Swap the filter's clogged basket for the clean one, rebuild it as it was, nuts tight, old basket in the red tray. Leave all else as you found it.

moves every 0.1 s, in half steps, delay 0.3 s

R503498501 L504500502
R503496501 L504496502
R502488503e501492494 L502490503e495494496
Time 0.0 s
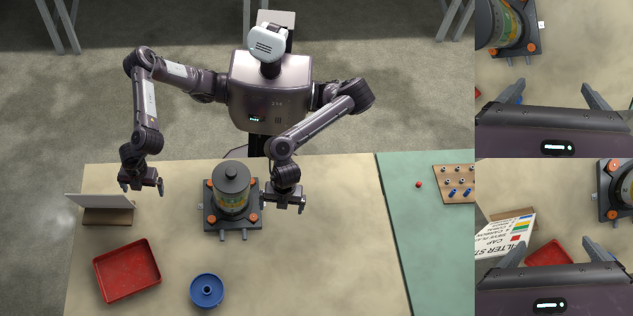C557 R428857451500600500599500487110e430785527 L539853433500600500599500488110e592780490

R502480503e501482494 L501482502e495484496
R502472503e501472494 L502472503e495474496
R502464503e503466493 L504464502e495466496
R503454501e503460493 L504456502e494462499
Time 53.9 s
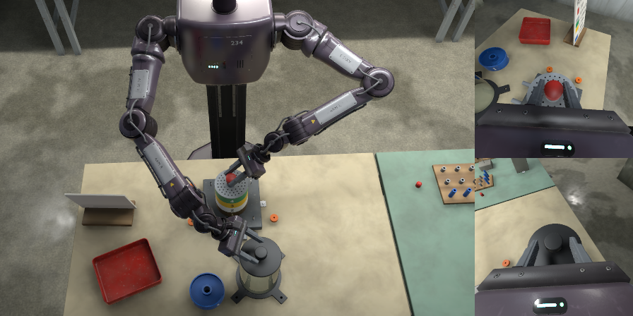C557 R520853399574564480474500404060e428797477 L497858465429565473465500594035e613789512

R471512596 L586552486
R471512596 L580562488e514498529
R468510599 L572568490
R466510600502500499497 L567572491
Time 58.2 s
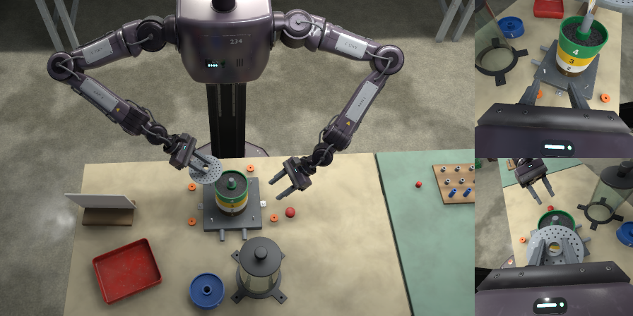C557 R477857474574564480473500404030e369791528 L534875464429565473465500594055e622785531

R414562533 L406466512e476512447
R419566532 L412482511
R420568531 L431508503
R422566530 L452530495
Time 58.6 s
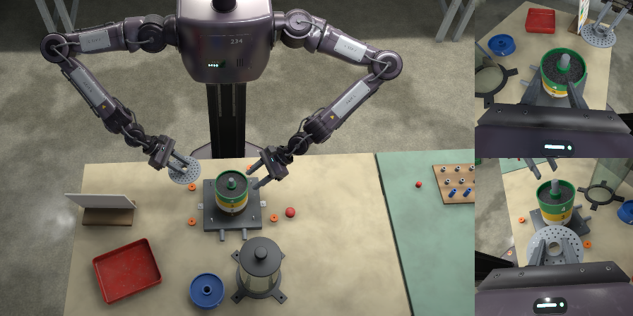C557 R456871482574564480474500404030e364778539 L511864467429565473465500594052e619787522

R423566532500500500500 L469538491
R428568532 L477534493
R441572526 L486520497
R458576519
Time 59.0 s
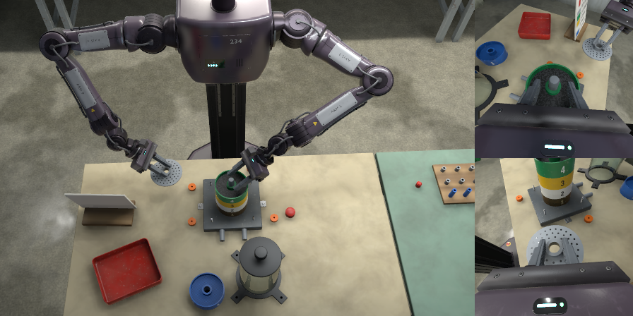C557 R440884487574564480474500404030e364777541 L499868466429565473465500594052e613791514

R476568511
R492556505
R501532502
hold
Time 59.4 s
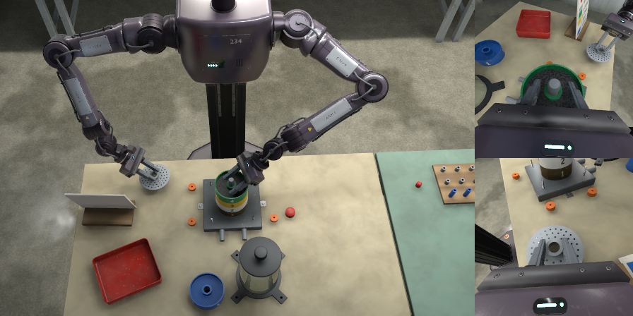C557 R428900492574564480474500403030e365784540 L496872465429565473465500594052e610795511

hold
hold
hold
hold
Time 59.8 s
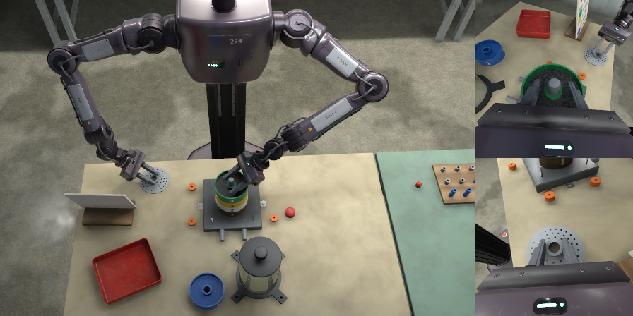C557 R427906492574564480474500404030e366790539 L497871465429565473465500594052e610795511

L504498502
L506498501
hold
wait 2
R501502502500500500519 L501500502500500500460
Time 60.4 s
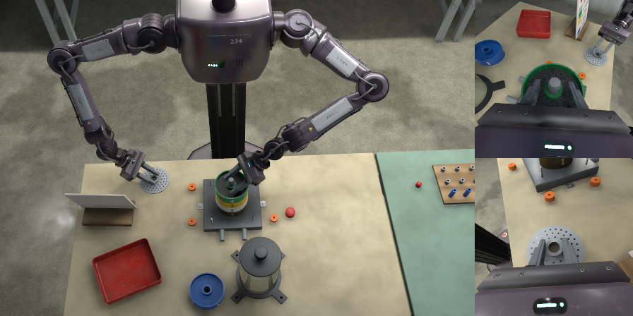C557 R427906492574564480474500404030e366790539 L497871465429565473465500594052e610795511

L501500502500500500460
L501500502500500500460
R501502502501500502500
hold
L501498502500500500460
L502498503500500500468
hold
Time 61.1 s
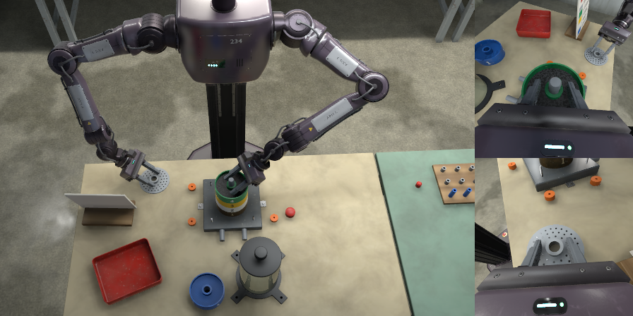C557 R427906492574564480474500403049e366791539 L497872465429565473465500594043e610795511

R492486505 L501482502
R477466508 L501452502
R480448506 L501422502
R504434500 L502400503
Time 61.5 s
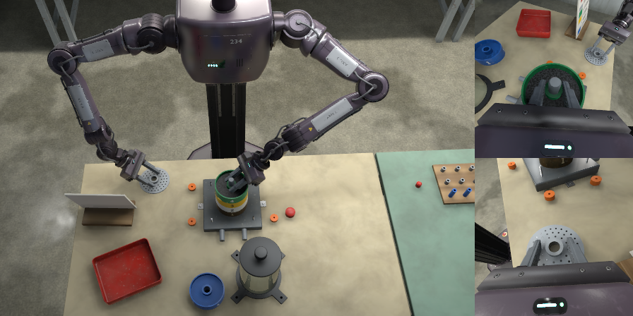C557 R427906492574564480474500403049e366791539 L497872465429565473465500594032e610795511

R537436488 L516400506e522454517
R569452475 L537416517e533454538
R588462468 L560456528e541466564
R596466468 L580504537e542478585
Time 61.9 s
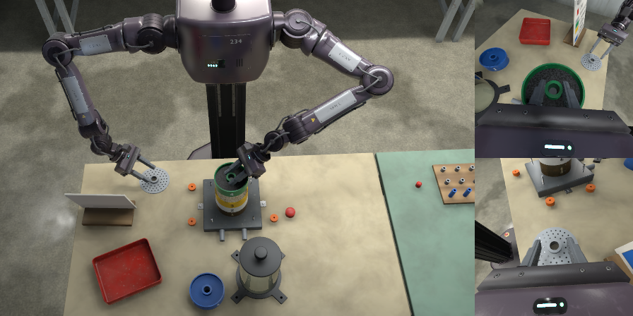C557 R425896493574564480474500404049e364781541 L497857465429565473465500594032e613788513

R594466469 L587542540
R591466468 L584560539
R590466467 L576572535
R590466467 L566582529
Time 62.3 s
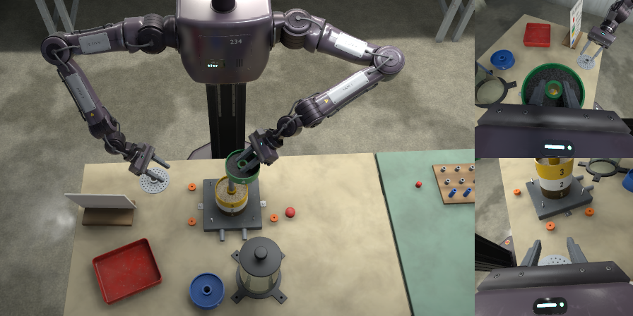C557 R445886485574564480474500403049e365783539 L511848472429565473465500594032e623780531

R590466467e519546462 L559588526
R591468468 L557590526
R591466468 L555590527
R591466468 L555590527
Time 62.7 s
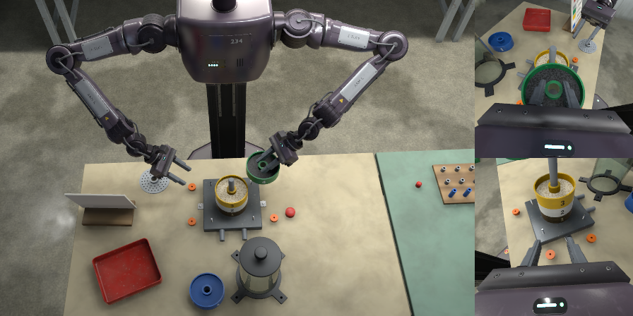C557 R462880479574564480474500403049e367790535 L526863478428565473465500594032e625780540

R588474471 L548588524
R580488473 L534586516
R564508478 L519580512
R548526486 L509568506e483538466
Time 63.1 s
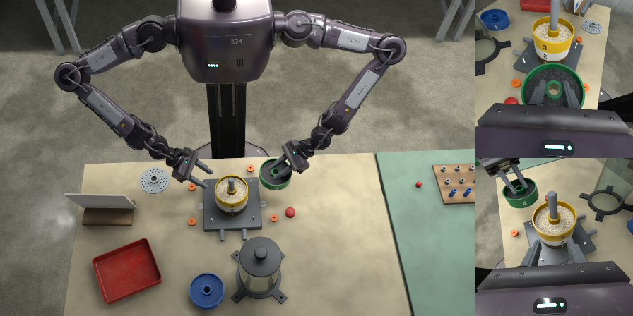C557 R483873471574564480474500403049e373801525 L538883484428565473465500594032e625783541

R533536493 L502544503e487524473
R526536496 L499516503
R518524498
R507510500 L499498503
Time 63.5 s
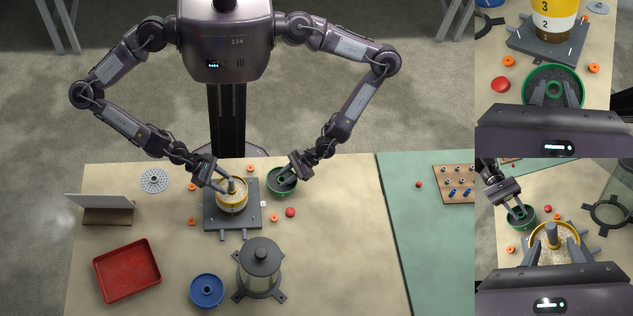C557 R499875466574564480474500403049e384813516 L543902486428564473465500594032e621792534

hold
hold
hold
hold
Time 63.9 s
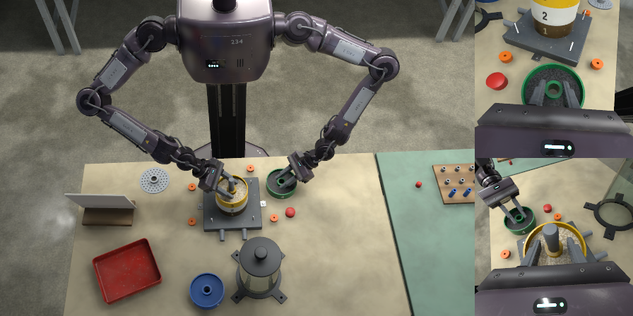C557 R502880465574564480474500404049e387816515 L543903486429565473465500594032e621792534

hold
R498498504 L497498502
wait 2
L498498501
hold
R498500501500500500460 L498500501500500500519
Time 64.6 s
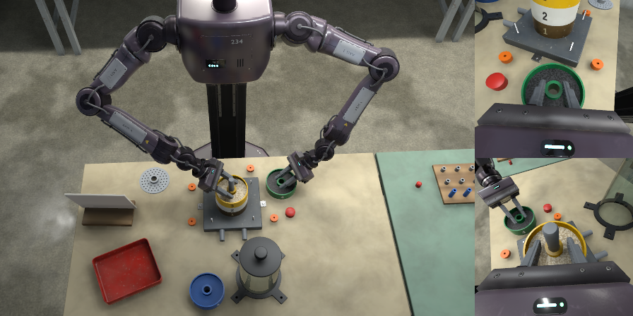C557 R502880465574564480474500404049e386816515 L543903486429565473465500594032e621792533

R498500501500500500460
R499498503500500500460
hold
hold
R498500501499500498460
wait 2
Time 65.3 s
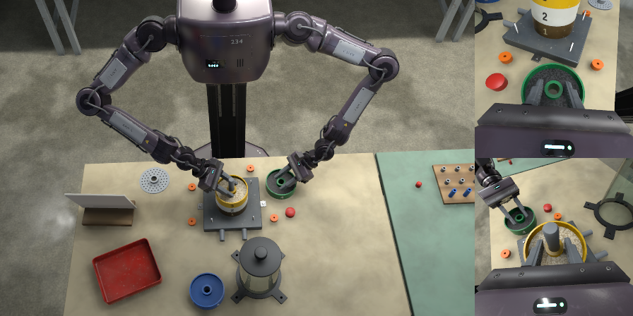C557 R502880466574564480474500404033e387816515 L543903486428564473465500594049e621793533

R498494501 L502494503
R498470501 L514476508
R498436501 L524454511
R498408504 L507438503
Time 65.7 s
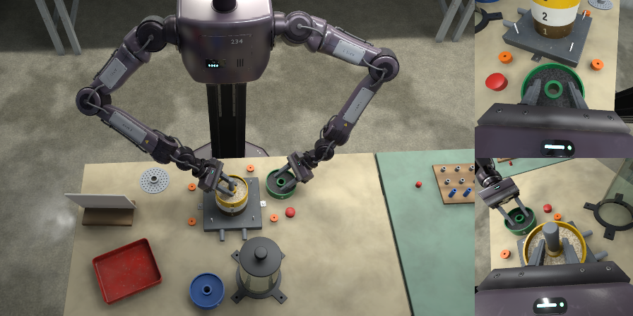C557 R502880466574564480474500404031e386816515 L543903486429565473465500594051e621793533

R499392503 L475436490
R497388502 L440448472
R488394500500500500500 L414462462
R458424498500504500500 L403468459
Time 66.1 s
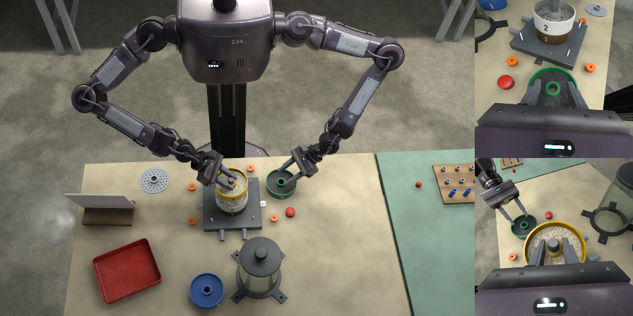C557 R502865466574564480474500404031e384812514 L545893487429565473464500593051e624786539

R427460497500510500500 L404468461
R407502499499514498500 L405468463e474520436
R401534501499514498500 L404470464
R406554500500514500500 L411482464
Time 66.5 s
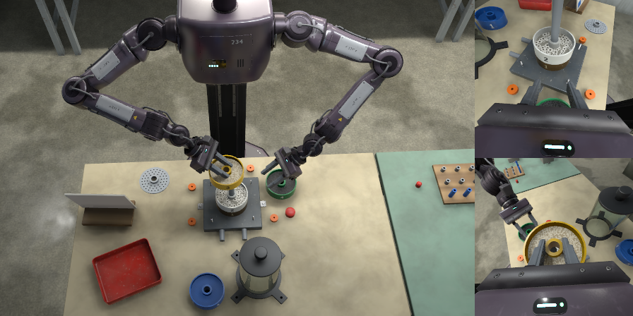C557 R496847465573565478471500404031e379803513 L527885478428565473465499594051e622788533

R413564498500512500500 L420496468
R422574497500512500500 L439516475
R430582497500510500500 L457532485
R434586501500510500500 L470536490
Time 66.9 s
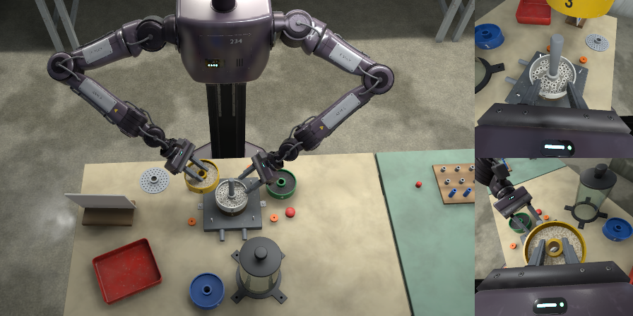C557 R475855464571564470461500408031e369791528 L507880470429565473465500594051e615794519

R437586502498510501500 L477532493
R439586501498510501500 L486518497
R443586500500508500500 L497506502
R455584500500506500500
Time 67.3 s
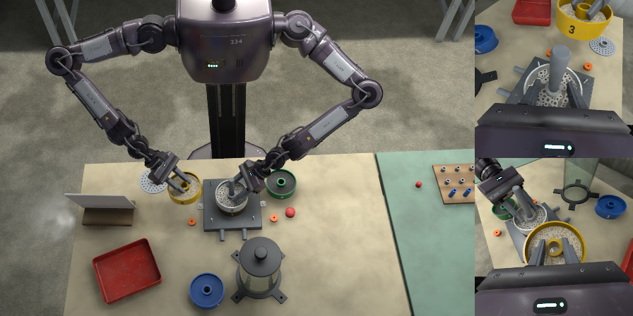C557 R459873463568564465454500411031e367789534 L498887466429565473465500594051e607801511

R468582501501506502500
R484572501
R495556503
R500530504
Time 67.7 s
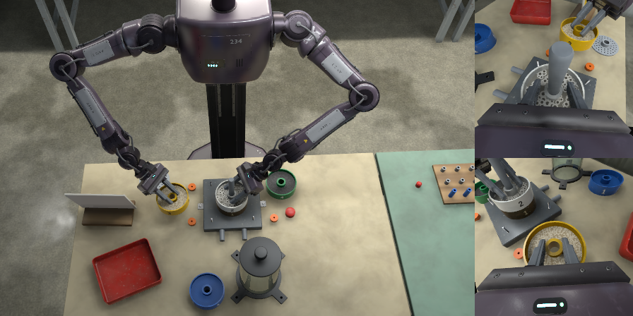C557 R448893463566564461449500414031e368794535 L497889465429565473465500594051e605803510

hold
R499500503500500500500
hold
R501500502
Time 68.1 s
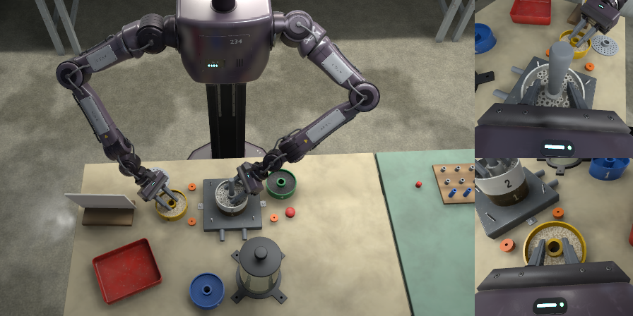C557 R446903463566564460448500414031e371802533 L497888465429565473465500594051e605803510

hold
L501498502
L503498501
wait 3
R501502502500500500519 L501500502498500501460
L502500503498500501460
L502498503500500500460
L501498502500500500460
